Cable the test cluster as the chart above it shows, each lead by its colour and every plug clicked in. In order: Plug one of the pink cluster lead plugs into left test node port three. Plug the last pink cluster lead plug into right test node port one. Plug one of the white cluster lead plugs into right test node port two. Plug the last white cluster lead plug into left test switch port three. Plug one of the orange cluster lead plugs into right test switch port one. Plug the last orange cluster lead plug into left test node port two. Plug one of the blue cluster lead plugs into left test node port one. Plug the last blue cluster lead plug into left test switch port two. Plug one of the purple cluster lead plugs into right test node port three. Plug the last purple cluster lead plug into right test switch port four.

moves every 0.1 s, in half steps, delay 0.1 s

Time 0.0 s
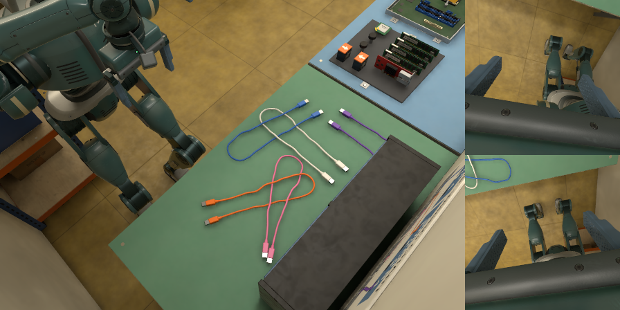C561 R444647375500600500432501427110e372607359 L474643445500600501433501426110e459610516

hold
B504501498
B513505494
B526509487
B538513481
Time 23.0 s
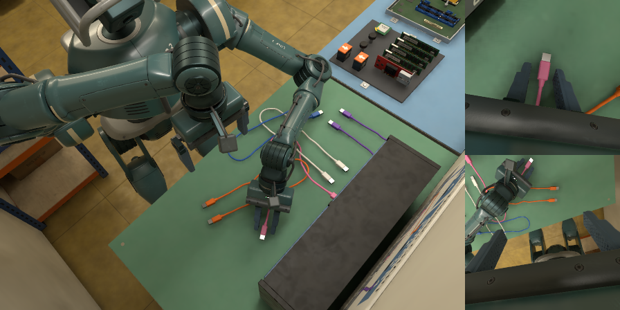C561 R480647335501600500419501441110e406607332 L500739325484582445404500528023e539702424

hold
hold
hold
L502498500
L503478506
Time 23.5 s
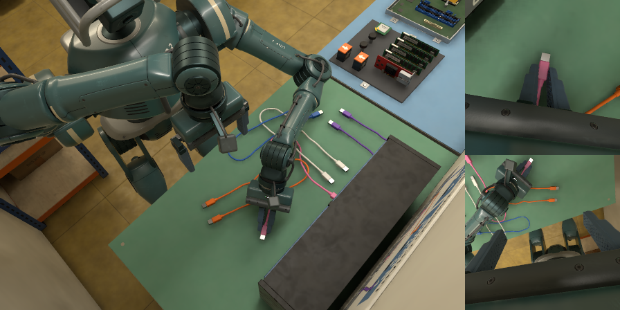C561 R480647335501600500419501441110e406607332 L501739325484582445404500528013e539702424

L504452514
L507424523500494500500
L509412527500486500500
L510434517500476500500
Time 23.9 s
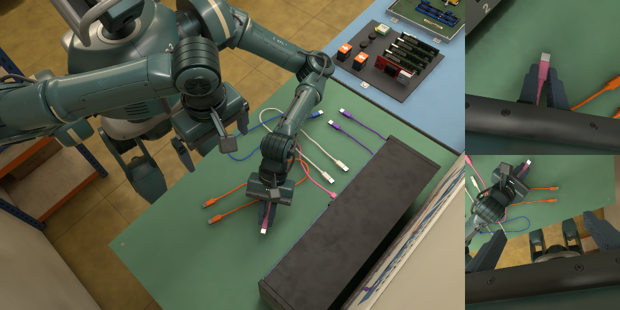C561 R480647335501600500419501441110e406607332 L502727328486582444403500525013e542697425

L509466507500466500500
L506488501500462500500
L508496499500462500500
L508500499500462500500
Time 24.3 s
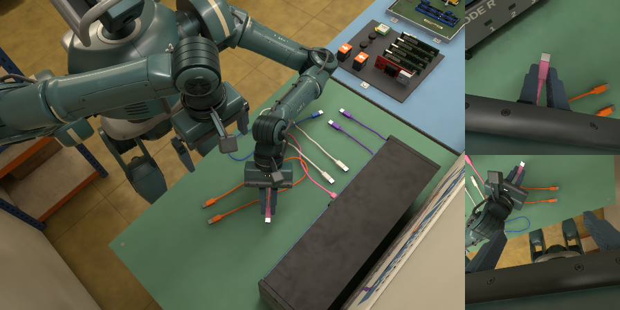C561 R480647335501600500419501441110e406607332 L504720330500582442400500501013e542696422

L508500499500462500500
L506498499500462500500
L506498501500462500500e489500473
L506498501500462500500
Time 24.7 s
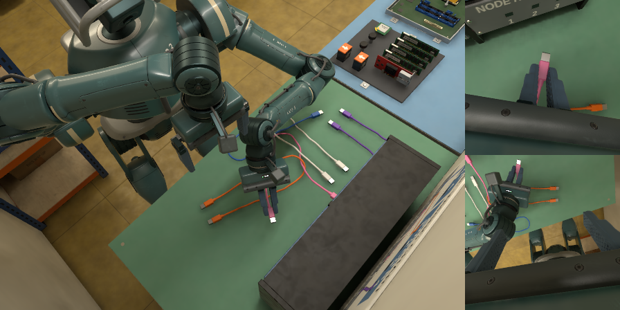C561 R480647335501600500419501441110e406607332 L505720330516582445404500473013e539697417

L508498501500462500500
L506500501500462500500
L508500501500462500500
L513506494500464500500
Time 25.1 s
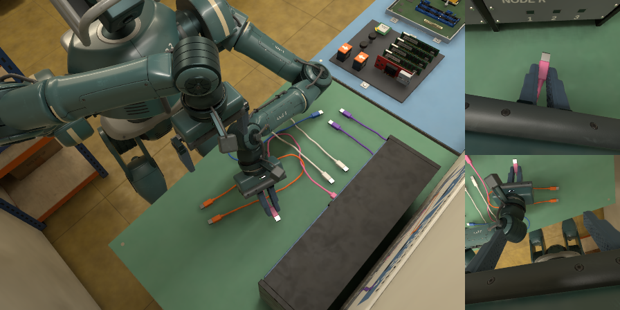C561 R480647335500600500419501441110e406607332 L507720330529582450413500450013e536698412

L522514485500468500500
L531522474500476500500
L536526467500484500500
L534518468
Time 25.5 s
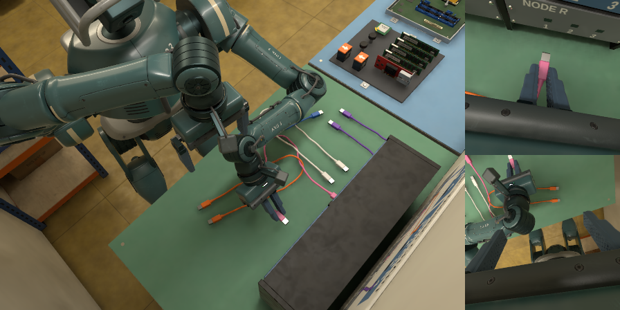C561 R480647335501600500419501441110e406607332 L512723326540582459428500430013e532700407

L527508474
L514500486
L503500496
hold
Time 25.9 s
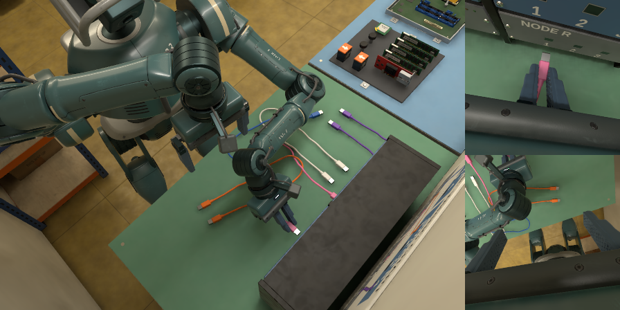C561 R480647335501600500419501441110e406607332 L517725322541582459429500429013e532700406

hold
hold
L507500493500498500500
L513500488e503490496
L512500486
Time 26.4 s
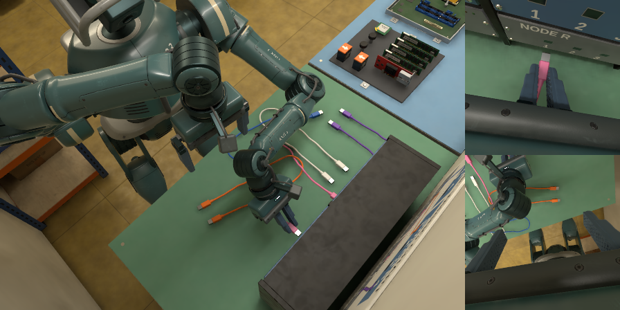C561 R480647335501600500419501441110e406607332 L518725321541582460430500429013e532699406

L511500491
L507498493
L507498493
L505500493
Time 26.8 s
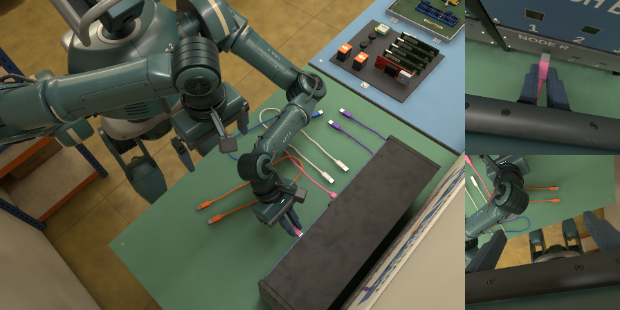C561 R480647335501600500419501441110e406607332 L520725319541582460430500429013e532698405

L507500493
L507500493
L507500493
hold
